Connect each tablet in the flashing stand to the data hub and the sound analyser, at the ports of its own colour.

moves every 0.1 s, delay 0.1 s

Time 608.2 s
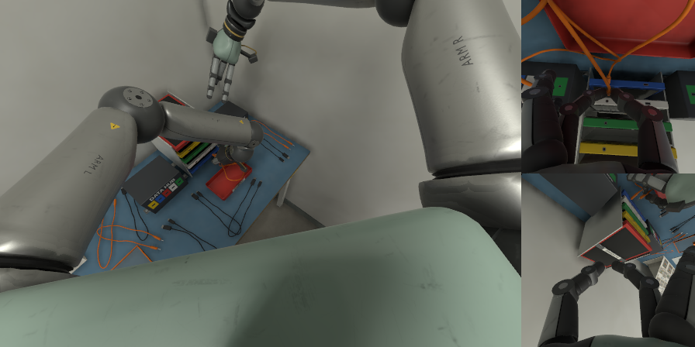C562 R462595392446584494526510404009t500486645i523602630m500513647r477602629e552519334 L457663364449575543436500423002t500512644i523421645m500492645r477422645e445559313

R510538479505463507500 L503500496504499505500
R510539479505464509500 L503500496504500505500
R510539480505464511500 L504499496505500505500
R510537480504466513500 L504499495504499505500e520506496
R509534481504470513500 L504499496504499504500e521504496
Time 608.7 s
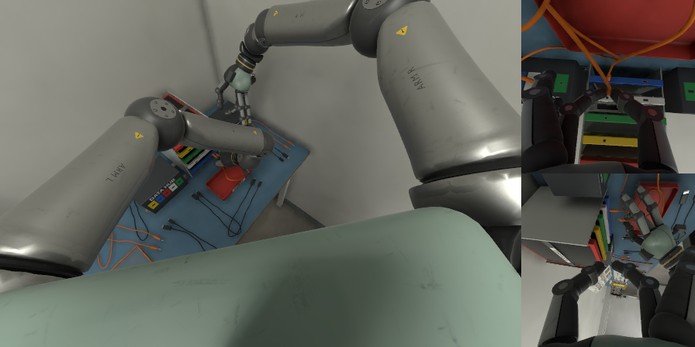C562 R468617381449578464579526444009t500486645i523602630m500513647r477602629e548532337 L459662363442566548436500423002t500512644i523421645m500492645r477422645e453563312

R508529483503475512500 L503499497504500504500e518503496
R506523486502479510500 L502499497503500503500
R504517489502485508500 L501499498502499502500e511501497
R502511493501491506500 L500499498e509500498
R501504496500496503500 L500499498500500501500e506500498
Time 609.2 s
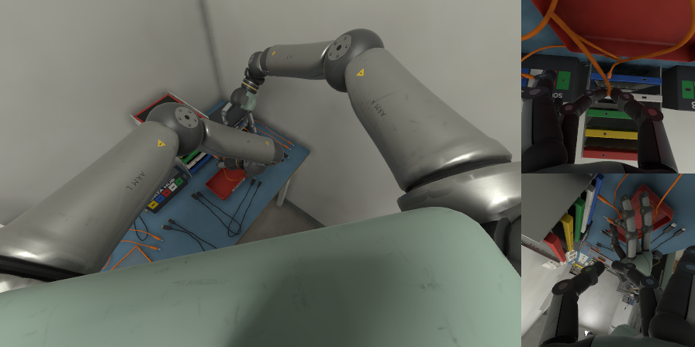C562 R473632373454570445587546484009t500486645i523602630m500513647r477602629e543548337 L460662362438560550437501422002t500512644i523421645m500492645r477422645e462564310

hold
hold
hold
hold
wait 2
R500498497
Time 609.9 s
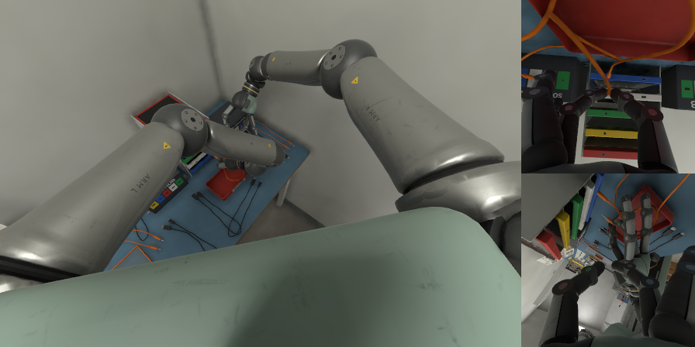C562 R473634372454568443587548487009t500486645i523602630m500513647r477602629e542551336 L460663362437559550437500422002t500512644i523421645m500492645r477422645e464564310

hold
hold
Lt500484492i500501500m500521489
hold
L498499500500500499500
L494499503
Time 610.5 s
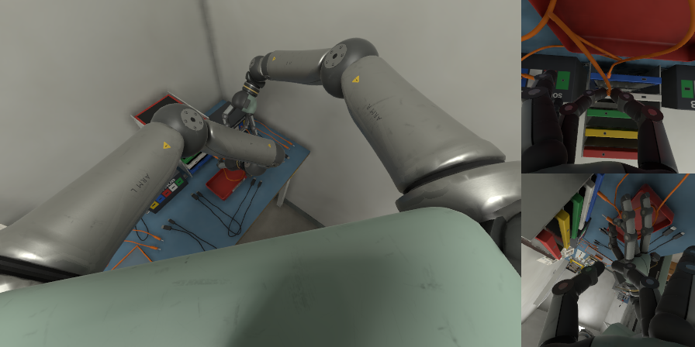C562 R473633372454568443587548487009t500486645i523602630m500513647r477602629e542550336 L460663362437559550437500422002t500512644i523422645m500492646r477422645e463564310

L491498505499500498500e484500504
L490498506498500497500e480499505
L490499507e483498503
L491499506499501498500
L494499503
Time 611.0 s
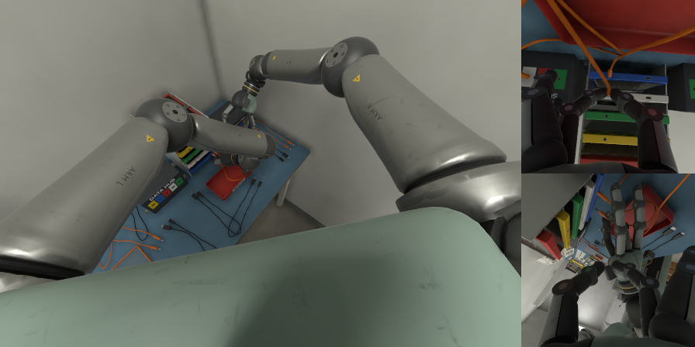C562 R473633372454568443587548487009t500486645i523602630m500513647r477602629e543550336 L456662365440563549437501422002t500512644i523422645m500492646r477422645e457563311

hold
L499499499
hold
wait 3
L499499498
hold
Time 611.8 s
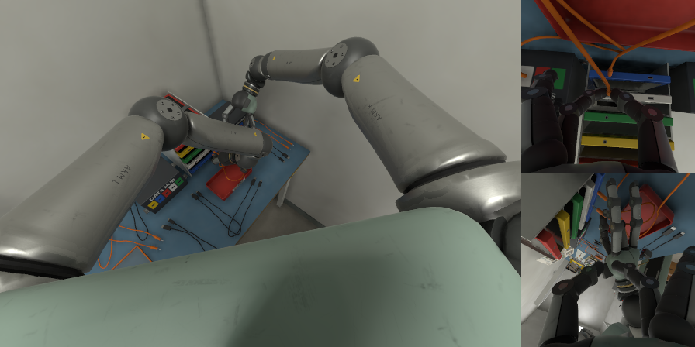C562 R473633372454568443587548487009t500486645i523602630m500513647r477602629e543550336 L455662366440563549437501423002t500512644i523422645m500492646r477422645e454562312

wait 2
L499499499
L498499500
L496499501
L496499501
L496499502
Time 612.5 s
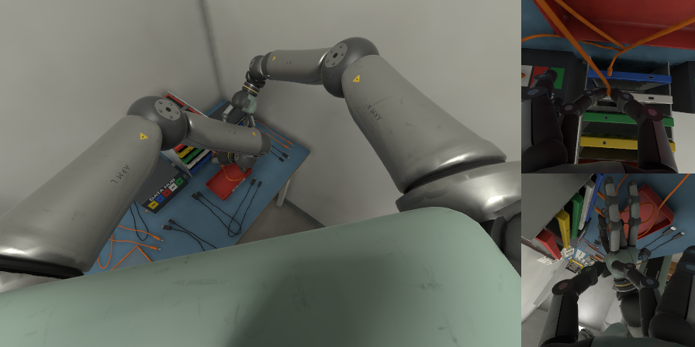C562 R473633372454568443587548487009t500486645i523602630m500513647r477602629e542550336 L454662367440563549437501422002t500512644i523422645m500492646r477422645e454562312

L496499502e494504500
L495499502e492505500
L493499502e492504500
Le495502500
hold
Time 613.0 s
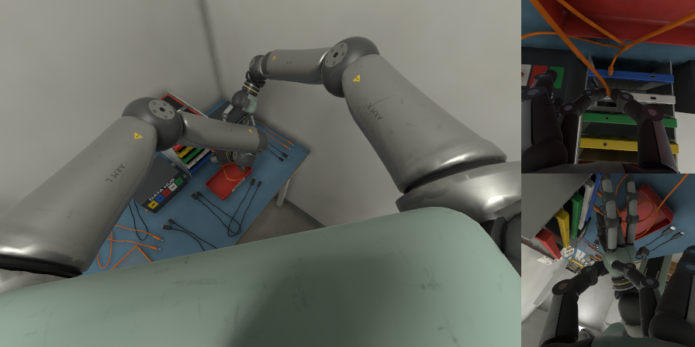C562 R473633372454568443587548487009t500486645i523602630m500513647r477602629e542550337 L453662368441564549437501423002t500511643i523422645m500491646r477422645e451563313

hold
L497499500
L499499498
L501499496
L502499495
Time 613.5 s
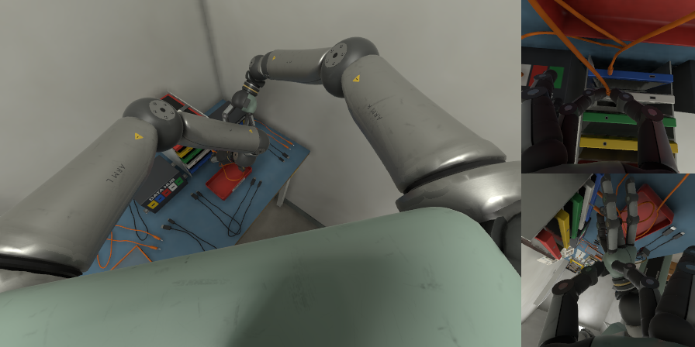C562 R473633372454568443587548487009t500486645i523602630m500513647r477602629e542550337 L453662368440563549437501423002t500511643i523422645m500491646r477422645e451563312

L503499495501504502500
L502499496503507503500
L500499498
L498499500501501501500
L497499501
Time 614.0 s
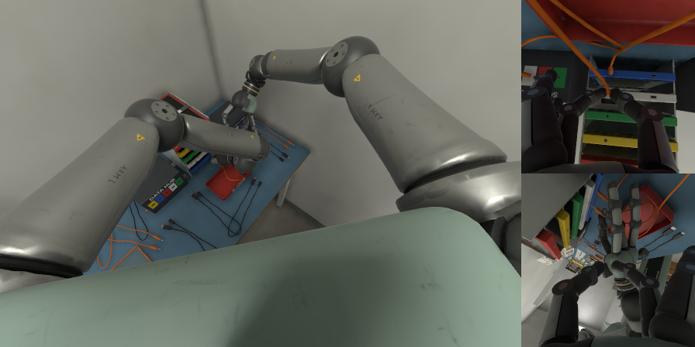C562 R473633372454568443587548487009t500486645i523602630m500513647r477602629e543550337 L454662367442560555432501427002t500511643i523422645m500491646r477422645e452563312

L497499501
L496499502
L496499502
hold
hold
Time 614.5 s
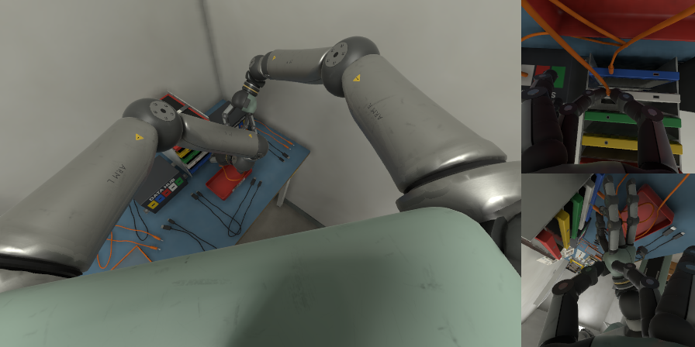C562 R473633372454568443587548487009t500486645i523602630m500513647r477602629e543550337 L453662368442560555432501427002t500511643i523422645m500491646r477422645e451563312

hold
L496499501
L495499501
L494499502
L493499503
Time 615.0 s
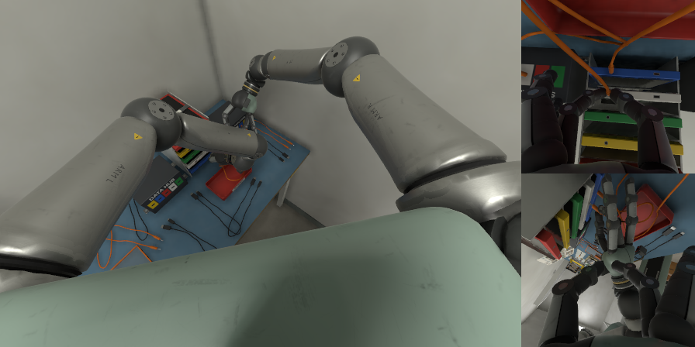C562 R473633372454568443587548487009t500486645i523602630m500513647r477602629e542550337 L452662368442560555432501427002t500511643i523422645m500491646r477422645e450563312

hold
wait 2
L497499500
Lt500489495m500517492
L498499500t500496499m500506498
Lt500501500m500500501
